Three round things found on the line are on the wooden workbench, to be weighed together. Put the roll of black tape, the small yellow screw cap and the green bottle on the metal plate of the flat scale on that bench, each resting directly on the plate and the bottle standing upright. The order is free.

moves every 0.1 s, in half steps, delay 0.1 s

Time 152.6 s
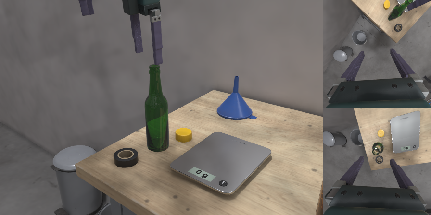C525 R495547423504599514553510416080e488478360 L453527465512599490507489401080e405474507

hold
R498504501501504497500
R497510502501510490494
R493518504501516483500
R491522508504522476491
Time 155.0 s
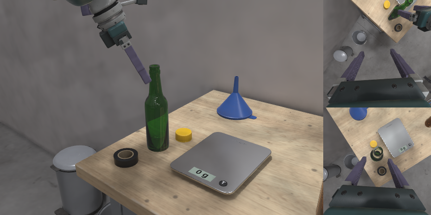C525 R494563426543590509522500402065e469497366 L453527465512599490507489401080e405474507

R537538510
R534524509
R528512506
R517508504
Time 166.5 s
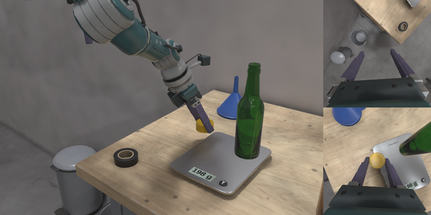C525 R535598427544588517536500407046e482515379 L453545465512599490507489401080e405492507

R529530482500512500500
R512524490500508500500
R502514496
hold
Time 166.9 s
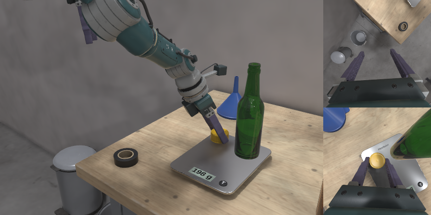C525 R540603423545588514528500404046e483516384 L453545465512599490507489401080e405492507

hold
R500506500
R500512500500500500515
R498512501
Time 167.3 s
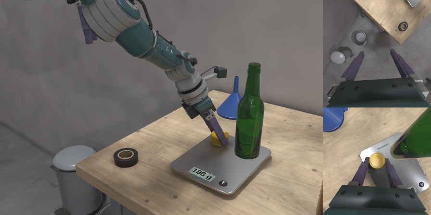C525 R540604423545588513528500404046e483516385 L453545465512599490507489401080e405492507

R498506501
hold
hold
hold
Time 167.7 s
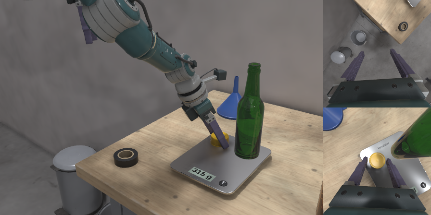C525 R540605423545588513528500404061e482516385 L453545465512599490507489401080e405492507

hold
hold
R485476495498498501500e492498469
R466454491498494501503
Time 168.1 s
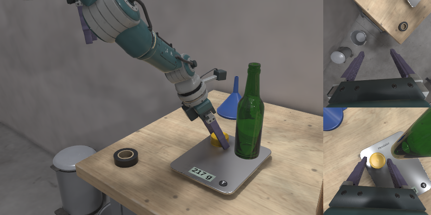C525 R539604423544589513529500404061e482516384 L453545465512599490507489401080e405492507

R434446482498492501500
R411454479498490501506
R390472475499490503500
R384486474501492502503
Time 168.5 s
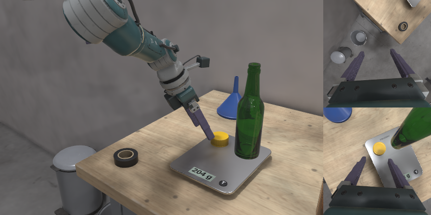C525 R524595420543589515535499406067e477513368 L454545465512599490507489401080e405492507

R379496473501492502500
R379500473498492501503e437496453
R379504473498492501500e432496460
R383506472498492501503e431496466
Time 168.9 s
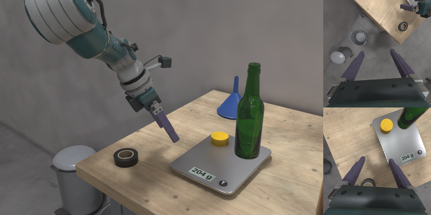C525 R501594415542589517540499408073e465511359 L453545465511599490507489401080e405492507

R390508475499492503500
R399514479499494503500
R421520484501494502500
R441528490500492500504
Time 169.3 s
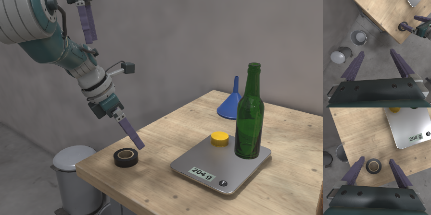C525 R481596412540590519544500410076e454511355 L453545465511599490507489401080e405492507

R465528494
R486522500498496501500
R497512499
hold
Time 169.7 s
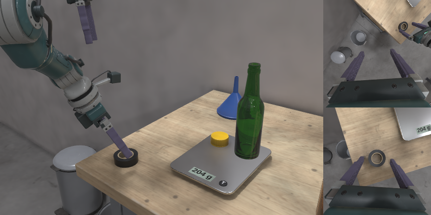C525 R477601411539590520547499411080e451512356 L454545465512599490507489401080e405492507

hold
hold
R504514502
R508530505503498501500
R509536506
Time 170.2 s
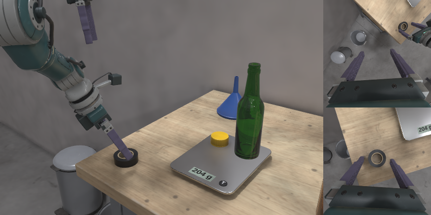C525 R477603411539590520547500412080e451513357 L453545465512599490507489401080e405492507

R509532504
R506524501
R503516501
hold
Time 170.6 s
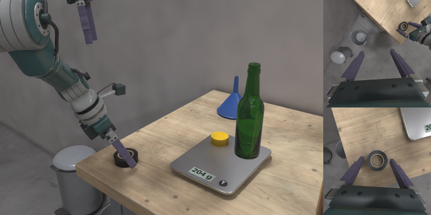C525 R479609412539590521547500412080e452515360 L453545465512599490507489401080e405492507

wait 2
R500500500500500500460
R500500500500500500460
R500500500500500500460
hold
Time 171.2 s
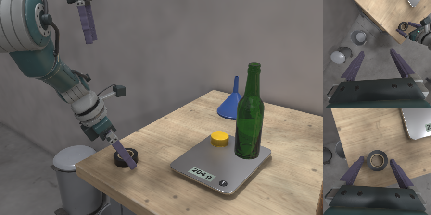C525 R479609412539590521547500412073e452515360 L453545465512599490507489401080e405492507

R500500500500500500460
R500500500500500500460
R500500500500500500490
R500500500500500500490
R500500500500500500490
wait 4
R509476499500506500500
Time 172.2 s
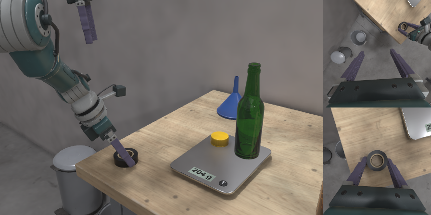C525 R479609412539590521547500412061e452515360 L453545465512599490507489401080e405492507

R523450495500514500500
R553438490500520500500
R581446486500524500500
R606464485500522500500e552484496
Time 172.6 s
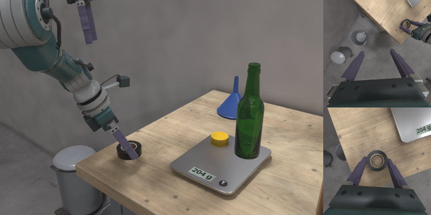C525 R485600410540590517539501408061e457511356 L453545465512599490507489401080e405492507

R614480485500520500500
R615492484499518498500
R617496483499518498500
R614500482500518500500
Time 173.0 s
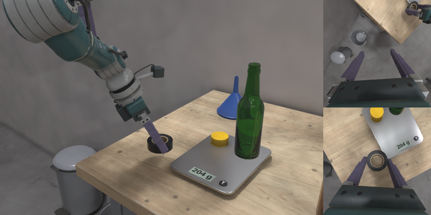C525 R504597407542590512527500404061e465510357 L453545465512599490507489401080e405492507

R612502483500516500500
R606508485500516500500
R593512486499514498500
R572520490500516500500
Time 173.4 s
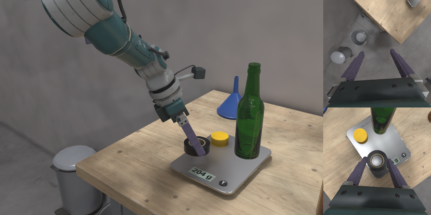C525 R528598403543590507515501401061e478509364 L453545465512599490507489401080e405492507

R551526491500514500500
R528524496500512500500
R512518497499508498500
R503510501
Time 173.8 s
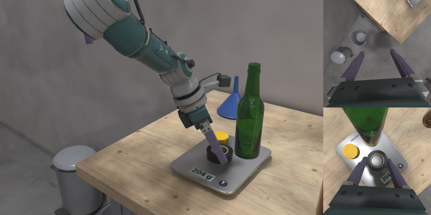C525 R537602402543590503506500400061e480512371 L453545465512599490507489401080e405492507

hold
hold
hold
R499508498
R499514498500500500515
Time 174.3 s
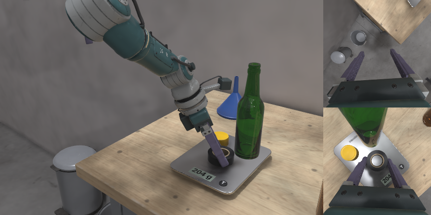C525 R537603402544590502505500400061e480513372 L453545465512599490507489401080e405492507

R500512500
hold
hold
hold
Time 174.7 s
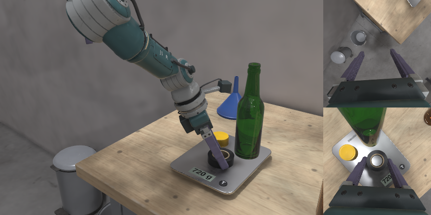C525 R537605402544590503505500400071e480514373 L453545465512599490507489401080e405492507

hold
hold
hold
R490476499500500500505
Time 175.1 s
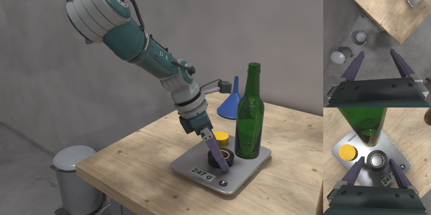C525 R537605402544590502505500400076e480514373 L453545465512599490507489401080e405492507

R477450498
R457428496e488464432
R439422494e481460429
R419426492
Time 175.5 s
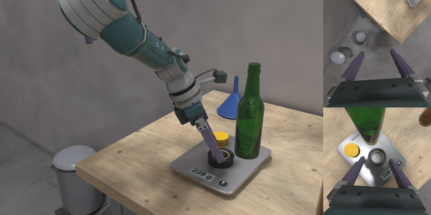C525 R531595401544590503505500400080e477508362 L454545465512599490507489401080e405492507

R412434492
R413446494
R420454494
R435464494500502500500
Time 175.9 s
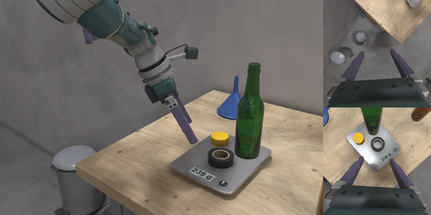C525 R515583400544590503506500400080e472501352 L453545465512599490507489401080e405492507

R447472496
R466480498
R477488498
R488494500
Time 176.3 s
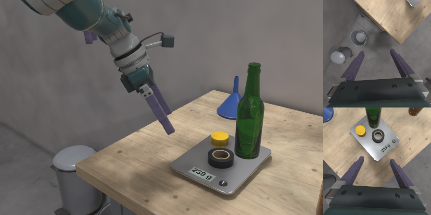C525 R506577400544590502505500400080e469499349 L453545465512599490507489401080e405492507

hold
R500500500
hold
hold
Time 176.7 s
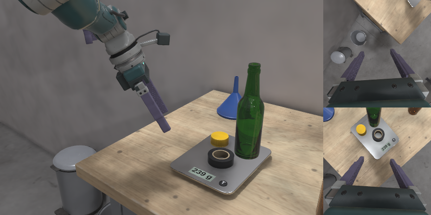C525 R505577400544590502505500400080e469499349 L453545465512599490507489401080e405492507

hold
hold
hold
hold
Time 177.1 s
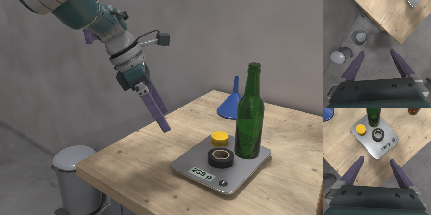C525 R505577400544590502505500400080e469499349 L453545465512599490507489401080e405492507

hold
hold
hold
hold
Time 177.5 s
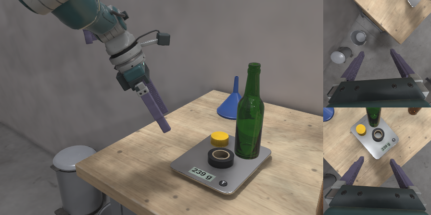C525 R505577400544590502505500400080e469499349 L453545465512599490507489401080e405492507

done
